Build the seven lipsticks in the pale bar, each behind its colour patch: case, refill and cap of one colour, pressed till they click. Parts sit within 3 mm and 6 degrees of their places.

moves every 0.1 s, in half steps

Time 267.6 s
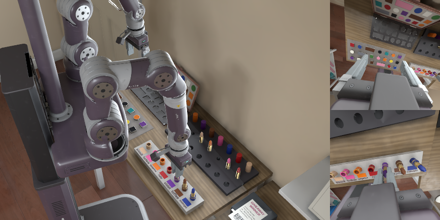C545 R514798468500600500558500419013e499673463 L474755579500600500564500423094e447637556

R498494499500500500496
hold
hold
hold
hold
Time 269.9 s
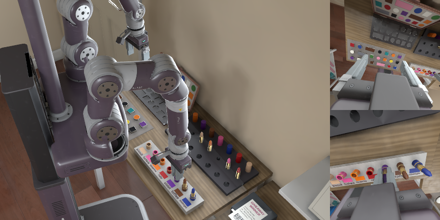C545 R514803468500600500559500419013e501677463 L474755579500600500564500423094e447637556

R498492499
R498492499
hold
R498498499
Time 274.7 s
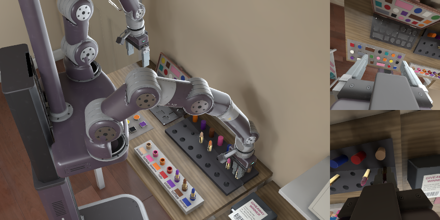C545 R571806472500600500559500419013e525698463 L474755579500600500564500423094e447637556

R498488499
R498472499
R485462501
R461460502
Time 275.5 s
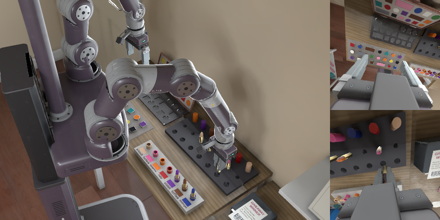C545 R550796474501600500558500419013e514682464 L474755579500600500564500423094e447637556

R386490507
R386490507
R386492507
R386494505
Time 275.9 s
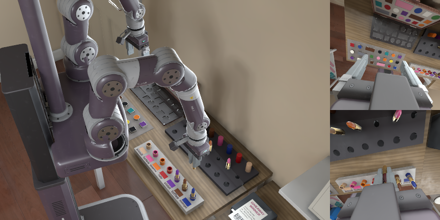C545 R527794476501600500558500418013e503673466 L474755579500600500564500423094e447637556

R395496506
R408498505e455484510
R428502504e467492508
R448506501500502500500e479498509
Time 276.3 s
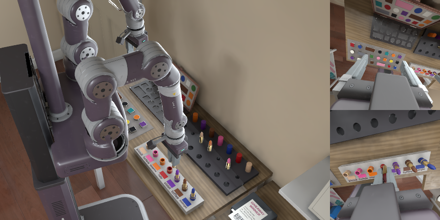C545 R510794477500600500558500418013e494670468 L474755579500600500564500423094e447637556

R468508500e491502507
R485504501e497502503
Re500500500
hold
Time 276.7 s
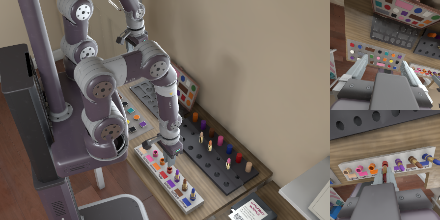C545 R507795477500600500557500418013e493670470 L474755579500600500564500423094e447637556

hold
R499504497
R499510497
R499522497
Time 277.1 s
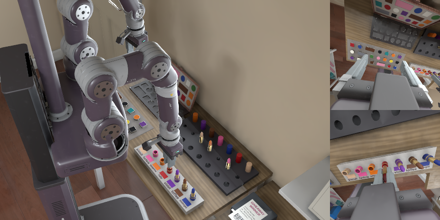C545 R507797477500600500557500418013e494671470 L474755579500600500564500423094e447637556

R498532499
R498540499
R498540499
R499526497
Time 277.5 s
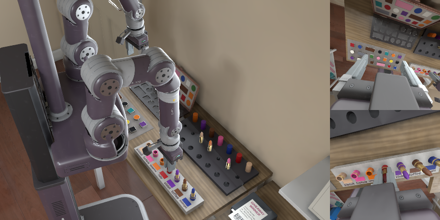C545 R507803477501600500557500418014e497677472 L474755579500600500564500423094e447637556

R497514497
R499500497
R499486497
R499484497
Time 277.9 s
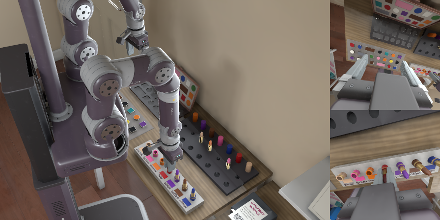C545 R507802477501600500557500418013e496677471 L474755579500600500564500423094e447637556

hold
hold
hold
R498506499
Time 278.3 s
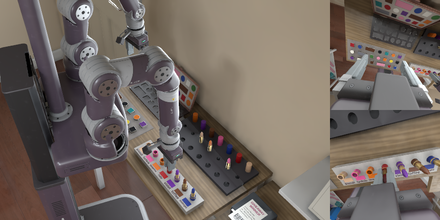C545 R507802477501600500557500418013e496676471 L474755579500600500564500423094e447637556

R498514499
hold
hold
R498502499
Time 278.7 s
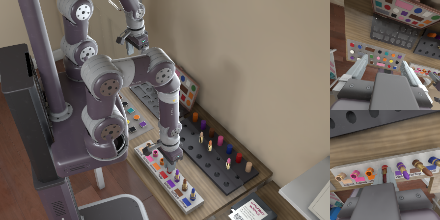C545 R507803477501600500557500418013e497678471 L474755579500600500564500423094e447637556

hold
hold
R499500497499500502517
R502498501
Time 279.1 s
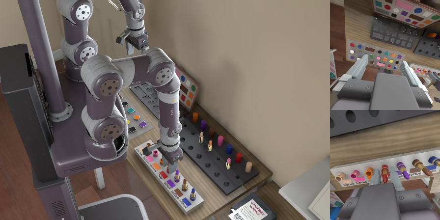C545 R507803477500600500557500418030e497678471 L474755579500600500564500423094e447637556

R516490513
R536482525
R558478540
R571476549
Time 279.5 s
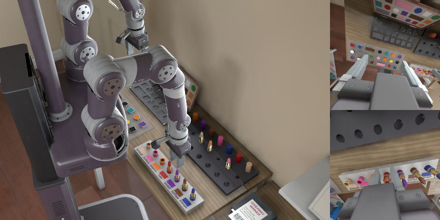C545 R516800484500600499557500418030e498676473 L474755579500600500564500423094e447637556

R581476557500498500500
R585476559
R585476559503498499500
R583478558
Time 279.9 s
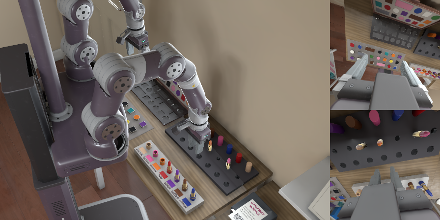C545 R534795496500600500558500419030e504677477 L474755579500600500564500423094e447637556

R574484552
R562490544
R546496531
R529502520
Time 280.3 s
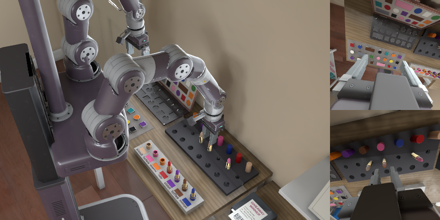C545 R546793504499600500558500419030e509682481 L474755579500600500564500423094e447637556

R513502510
hold
hold
hold
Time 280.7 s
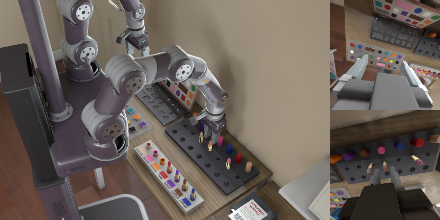C545 R547794505500600500558500419030e510683482 L474755579500600500564500423094e447637556

hold
R498526499
R498550499
R498558499e508550507 Le502500501
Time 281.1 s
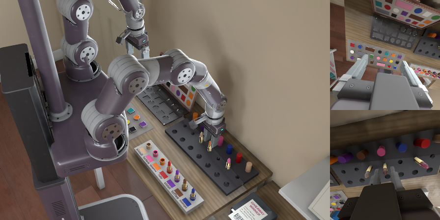C545 R547801505500600500558500419030e511687483 L474755579500600500564500423094e447637556

R499548497
R497528497
hold
hold
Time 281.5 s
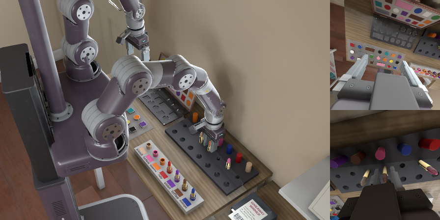C545 R547806505500600500558500419030e512693483 L474755579500600500564500423094e447637556

R498498499
R498498499500500500470
hold
hold
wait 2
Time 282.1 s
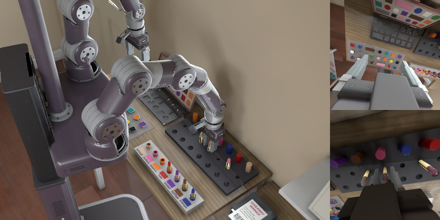C545 R547806505500600500558500419030e512693483 L474755579500600500564500423094e447637556

hold
hold
hold
R501496498
R500484500
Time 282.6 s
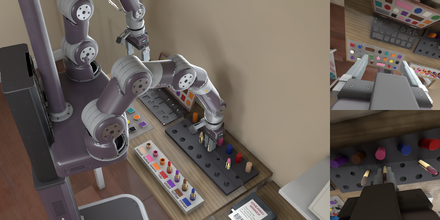C545 R547805505500600500558500419013e512693483 L474755579500600500564500423094e447637556

R494468498
R476458491
R454460480
R429468472
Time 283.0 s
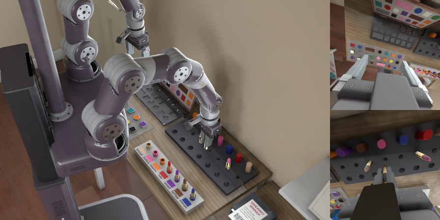C545 R541798503501600501558500419013e508685482 L474755579500600500564500423094e447637556

R409476464
R400482459
R398488458499502502500
R399490461
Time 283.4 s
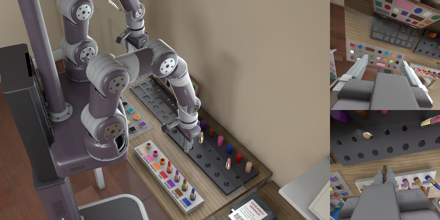C545 R521794495501600501558500418013e498675478 L474755579500600500564500423094e447637556

R401492462
R411496463
R424500468
R444504478e474494494
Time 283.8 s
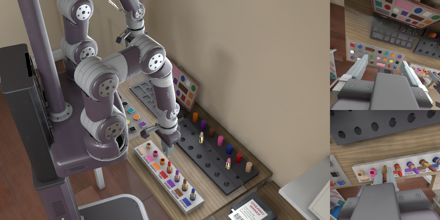C545 R504794489500600500558500418013e490670476 L474755579500600500564500423094e447637556

R463506486e484500498
R480504490e494502500
Re497500501
R498500499
hold
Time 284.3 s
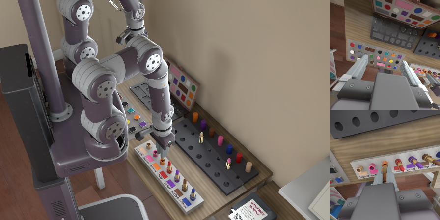C545 R500795488500600500558500418013e488670476 L474755579500600500564500423094e447637556

hold
R499504497
R499512497
R498522499
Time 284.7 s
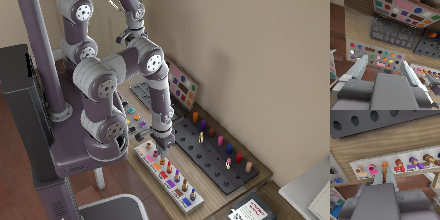C545 R500797487500600500558500418013e488671476 L474755579500600500564500423094e447637556

R498532499
R500540500
R501540498
R499524497
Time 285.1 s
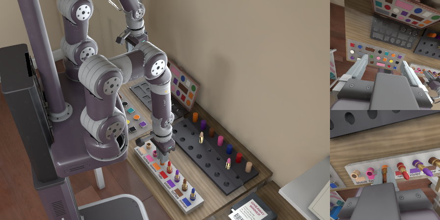C545 R500803488500600500558500418014e491677479 L474755579500600500564500423094e447637556

hold
R499500497
R498488499
R498484499
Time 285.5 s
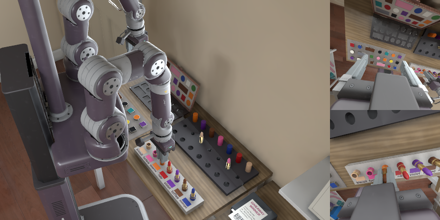C545 R500802488500600500558500418013e490677478 L474755579500600500564500423094e447637556

hold
hold
hold
R500508500
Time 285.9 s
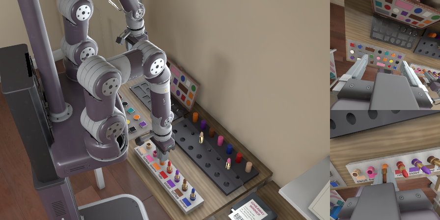C545 R500802487500600500558500418013e490676478 L474755579500600500564500423094e447637556

R500514500
R498510499
hold
R500502500
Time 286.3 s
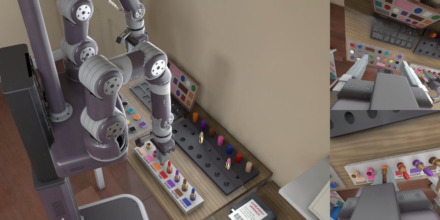C545 R500803487500600500558500418013e491678479 L474755579500600500564500423094e447637556

hold
R500502500500500500517
hold
R500496500
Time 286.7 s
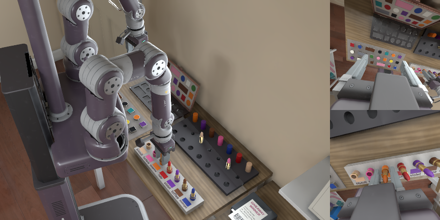C545 R500804488500600500558500418030e491678479 L474755579500600500564500423094e447637556

R499474497
R501452498
R507434498
R522424498
